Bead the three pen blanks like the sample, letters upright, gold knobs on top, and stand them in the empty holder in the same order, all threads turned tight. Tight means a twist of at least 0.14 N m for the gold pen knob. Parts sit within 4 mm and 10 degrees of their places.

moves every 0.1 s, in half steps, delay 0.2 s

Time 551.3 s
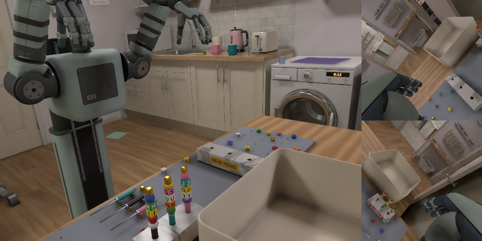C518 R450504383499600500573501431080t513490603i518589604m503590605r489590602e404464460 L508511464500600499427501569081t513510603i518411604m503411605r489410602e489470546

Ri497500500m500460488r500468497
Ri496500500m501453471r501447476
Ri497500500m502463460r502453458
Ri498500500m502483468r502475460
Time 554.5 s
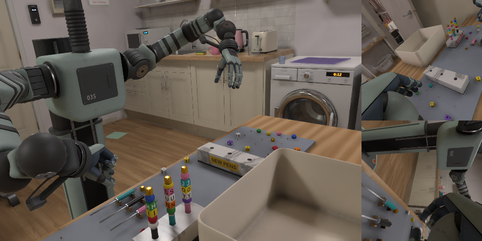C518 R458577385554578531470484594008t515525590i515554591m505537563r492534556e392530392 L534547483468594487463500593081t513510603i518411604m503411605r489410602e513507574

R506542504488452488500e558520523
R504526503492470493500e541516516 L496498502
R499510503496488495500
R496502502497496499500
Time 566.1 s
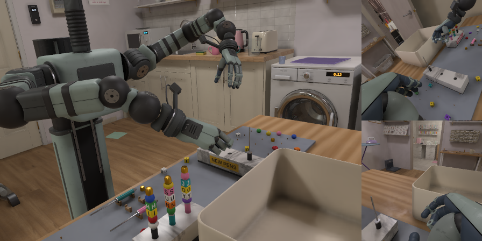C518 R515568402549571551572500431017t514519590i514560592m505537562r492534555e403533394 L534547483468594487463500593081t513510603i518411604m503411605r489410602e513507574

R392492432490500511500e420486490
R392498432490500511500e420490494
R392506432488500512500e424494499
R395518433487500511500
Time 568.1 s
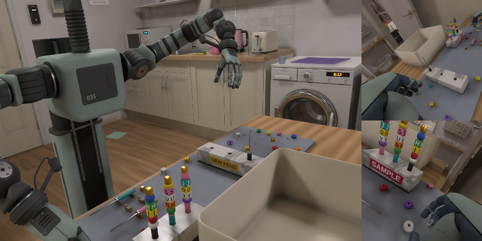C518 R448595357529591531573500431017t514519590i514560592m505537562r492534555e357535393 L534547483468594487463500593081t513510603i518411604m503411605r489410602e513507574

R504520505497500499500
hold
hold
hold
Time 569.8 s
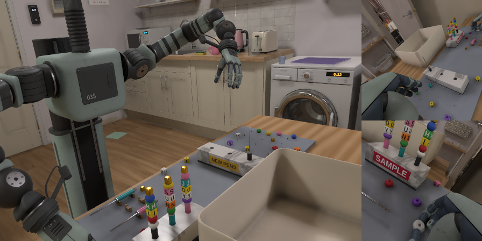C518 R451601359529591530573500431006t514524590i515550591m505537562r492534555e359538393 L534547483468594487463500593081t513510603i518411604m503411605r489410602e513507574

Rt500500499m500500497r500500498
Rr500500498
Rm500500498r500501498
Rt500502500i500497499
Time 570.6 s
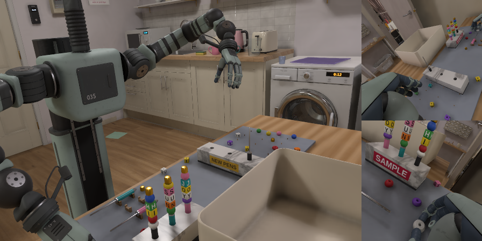C518 R451601359529591530573500431006t514525590i515551592m505537556r492535550e359538393 L534547483468594487463500593081t513510603i518411604m503411605r489410602e513507574

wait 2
R498490501
R499478503
R505456506
R515440513
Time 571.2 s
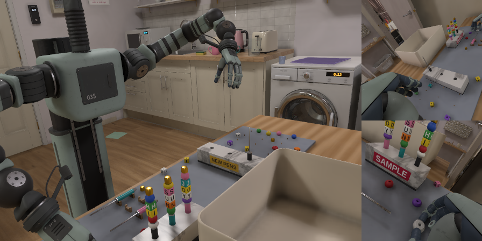C518 R451600359529591530573500431006t514525590i515551592m505537556r492535550e359538393 L534547483468594487463500593081t513510603i518411604m503411605r489410602e513507574

R536422525
R557412539
R570408548
R573412551
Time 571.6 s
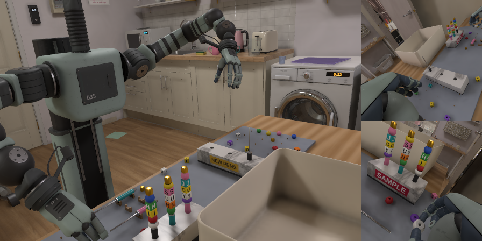C518 R455588361529591530572499431006t514525590i515551592m505537556r492535550e360534393 L534547483468594487463500593081t513510603i518411604m503411605r489410602e513507574

R580424555e570470493
R586438559e582476496
R594458566
R599476568
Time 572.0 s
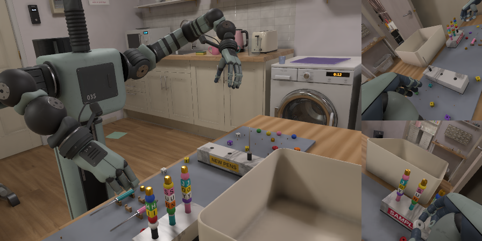C518 R471570372529591530573499431006t514525590i515551592m505537556r492535550e372527391 L534547483468594487463500593081t513510603i518411604m503411605r489410602e513507574

R600490569
R602494569
R600498569e605496529
R600500569
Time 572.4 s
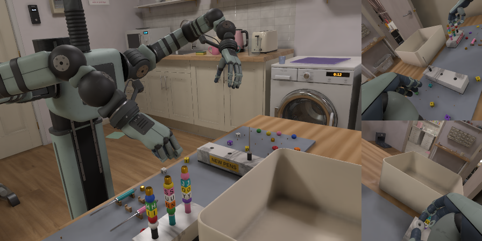C518 R492564386529591530573500431006t514525590i515551592m505537556r492535550e391522392 L534547483468594487463500593081t513510603i518411604m503411605r489410602e513507574

R600500569
R599496568
R597498569t500502499
R593496564t500503498i501496498m500500499r500501499
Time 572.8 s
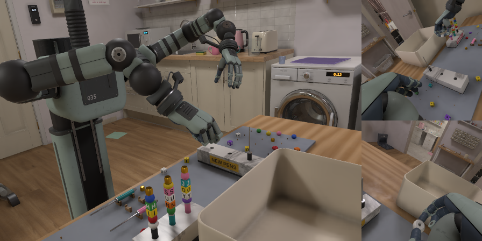C518 R514564401529591530573500431006t514525590i515551592m505537556r492535550e413520400 L534547483468594487463500593081t513510603i518411604m503411605r489410602e513507574

R573496549i501495498r500501498
R548496535t500504498m500501498
R520498515t500503499r500501498
R503498505499500498500t500501500i500497499r500500499
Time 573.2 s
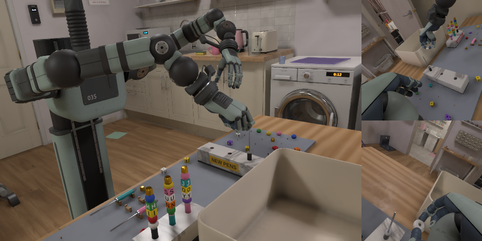C518 R533564414528591530573500431005t514525590i515550592m505537556r492535549e433518416 L534547483468594487463500593081t513510603i518411604m503411605r489410602e513507574

Rr500500501
Rm500499501
hold
hold
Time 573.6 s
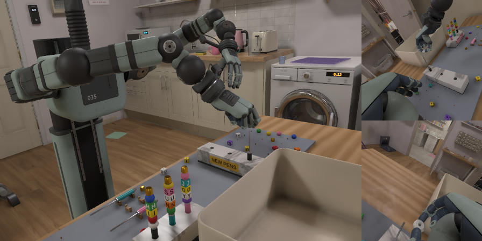C518 R536564416529591530573499431006t514525590i515550592m505538554r492536548e435518420 L534547483468594487463500593081t513510603i518411604m503411605r489410602e513507574

hold
R495500498
hold
hold
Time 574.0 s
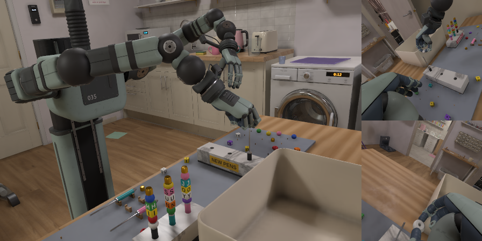C518 R536564417529591530573499431006t514525591i515551592m505537555r492536549e435518420 L534547483468594487463500593081t513510603i518411604m503411605r489410602e513507574

hold
R506500513
R516502523
R517506525
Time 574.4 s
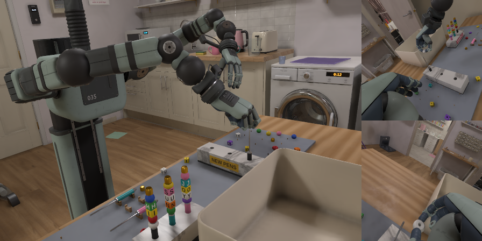C518 R536564416529591530573499431006t514525591i515551592m505537555r492536549e435518419 L534547483468594487463500593081t513510603i518411604m503411605r489410602e513507574

R510510515499500498500
R503514505
R497518499
R496530500e503526496
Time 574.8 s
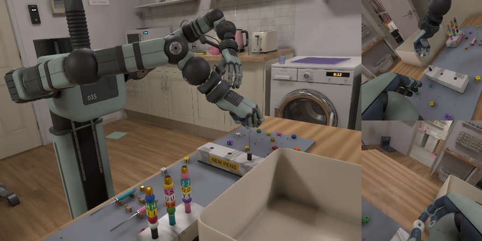C518 R540566421529591530573499431006t514525591i515551592m505537555r492536549e439519424 L534547483468594487463500593081t513510603i518411604m503411605r489410602e513507574

R496542500e502532495
R495552498e504536494
R495554498
R495548498
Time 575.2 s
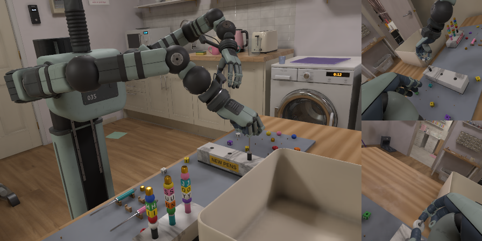C518 R540572421529591530573499431006t514525591i515551592m505537555r492536549e439524422 L534547483468594487463500593081t513510603i518411604m503411605r489410602e513507574

R496536500m500500501
R496520500t500501500i500499500
Rt500499500i500501500m500500499
Rm500500499
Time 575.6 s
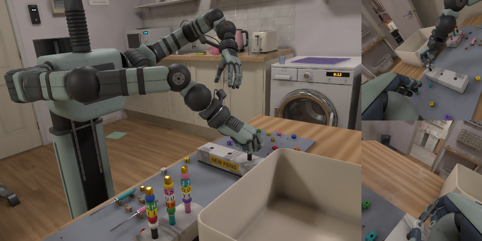C518 R540583420530591530573499431006t514525591i515551592m505537555r492536549e438530421 L534547483468594487463500593081t513510603i518411604m503411605r489410602e513507574

Rt500499500i500501500
Rt500498500i500501500
Rt500496500i500503499
Rt499493501i499508499m500500502r500499502
Rt499495500m500500505r500499504
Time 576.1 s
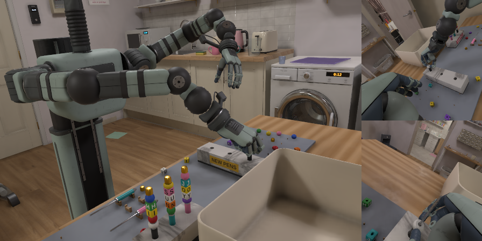C518 R540584420530591530573499431008t514523591i515552592m505537555r492536549e438530421 L534547483468594487463500593081t513510603i518411604m503411605r489410602e513507574

Rt500498500m500500505r500499504
Rm500500505r500499504
hold
Rm500500502
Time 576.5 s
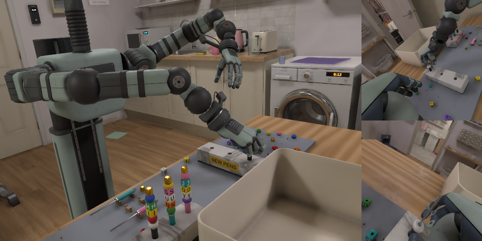C518 R540584420530591530573499431018t513518591i514560591m505536559r492535553e438530421 L534547483468594487463500593081t513510603i518411604m503411605r489410602e513507574

Rr500500501
Rm500500501
R495496498
R482484486
R464466471500502500500t500501500
R443448456502514499500t500503499i500497499m500500499
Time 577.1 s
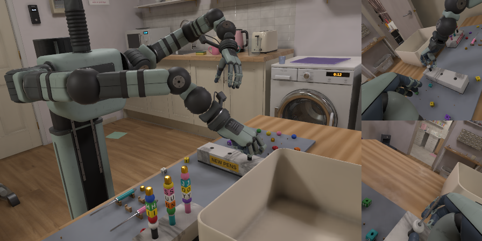C518 R540584420530591530573499431017t514518591i514560591m505536562r492534555e438530421 L534547483468594487463500593081t513510603i518411604m503411605r489410602e513507574

R427438451502528499500t500501500i500499500m499500500
R414436446500534500500m499500500
R405442441500536500500m500500501e441472455
R399458438503542501500e439482461
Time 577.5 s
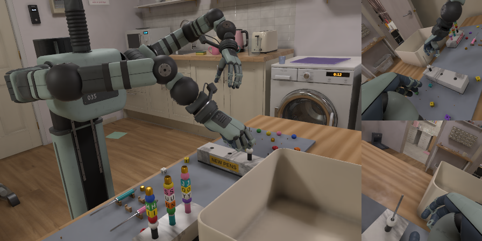C518 R530574412533590527565499424015t514520590i514559591m505536562r492534555e429524411 L534547483468594487463500593081t513510603i518411604m503411605r489410602e513507574

R395476433503548501500e445478469
R394490431501548502500e445460478
R394502431501546502500e444450485
R396520432501546502500e450448493
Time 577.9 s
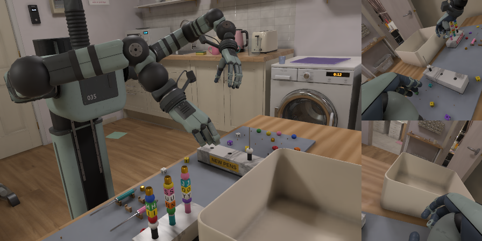C518 R509565398540590516539499408016t514519591i514559591m505536563r492534555e416519402 L534547483468594487463500593081t513510603i518411604m503411605r489410602e513507574

R400538435500546500500e462458499
R410562441500540500500e473486495
R422582449501536502500e485510492
R432592455501532502500e497524490
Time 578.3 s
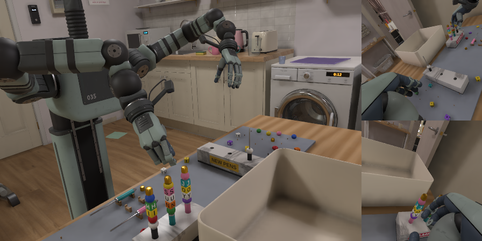C518 R488569383543590502507499400016t514519591i514559591m505536563r492534555e404508400 L534547483468594487463500593081t513510603i518411604m503411605r489410602e513507574

R442590463500528500500e501534488
R457572474500520500500
R472546483500512500500
R485522492500506500500
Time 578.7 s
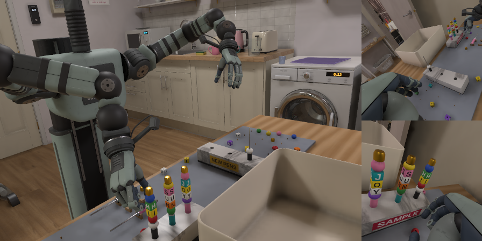C518 R474587372542591493483500402016t514519591i514559591m505536563r492534555e402513397 L534547483468594487463500593081t513510603i518411604m503411605r489410602e513507574

hold
hold
R498498501
R500500500
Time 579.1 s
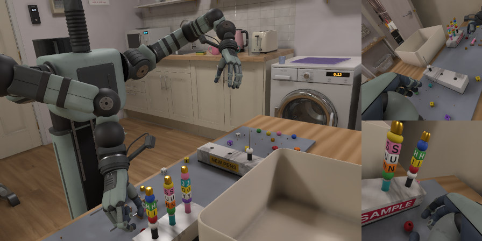C518 R470594370541591490477500403016t514519591i514559591m505536563r492534555e402516396 L534547483468594487463500593081t513510603i518411604m503411605r489410602e513507574

R505508493
R511518490
R511522490
R507522492
R503520496
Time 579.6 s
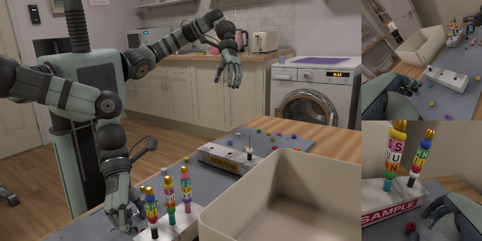C518 R472596369541591490477500403016t514519591i514559591m505536563r492534555e404517397 L534547483468594487463500593081t513510603i518411604m503411605r489410602e513507574

R500516500
R498508501
hold
hold
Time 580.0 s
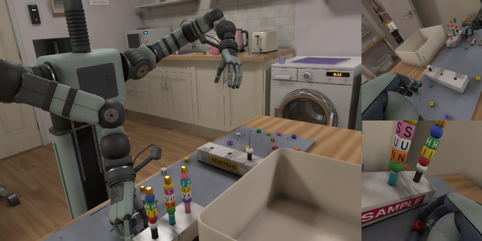C518 R473600367541591490477500403016t514519591i514559591m505536563r492534555e406520397 L534547483468594487463500593081t513510603i518411604m503411605r489410602e513507574

Rt500502500i500499500
Rt500505500i500495500
hold
Ri500495500
Ri501495500
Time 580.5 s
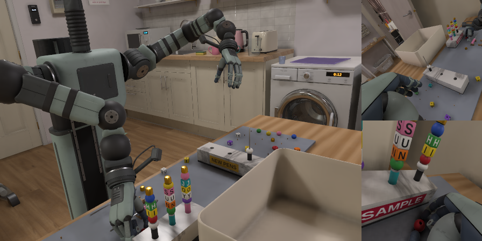C518 R473601368541591490477500403012t514522591i514557591m505536563r492534555e406520397 L534547483468594487463500593081t513510603i518411604m503411605r489410602e513507574

Rt500502500i500495500
Rt500502500i500495500
Rt500499499i500499499
Rt500501498i500498498m500500498r500500499
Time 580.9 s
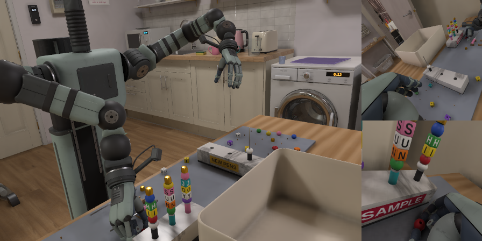C518 R473601368541591490477500403007t514524591i515552592m505536563r492534555e406520397 L534547483468594487463500593081t513510603i518411604m503411605r489410602e513507574

Rt501503498i501497498m500500497r500500497
hold
Ri501497499m500500497
Ri500498500m500500497r500500498
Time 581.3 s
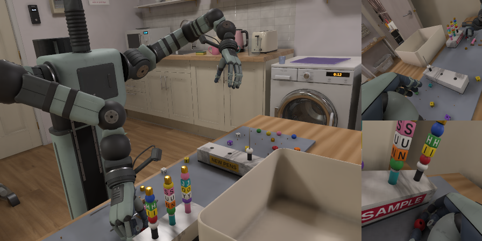C518 R473601367541591490477500403006t514525590i515551591m505537561r492534554e406520397 L534547483468594487463500593081t513510603i518411604m503411605r489410602e513507574

Rt500501500r500500498
Rm500500498r500501498
hold
R498490501
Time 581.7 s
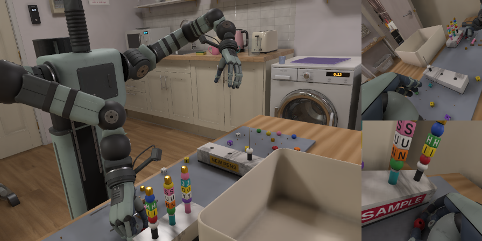C518 R473601368541591490477500403006t515525590i515551592m505537558r492534551e406520397 L534547483468594487463500593081t513510603i518411604m503411605r489410602e513507574

R498476501
R502456504
R508440507500496500500
R523418520500486500500
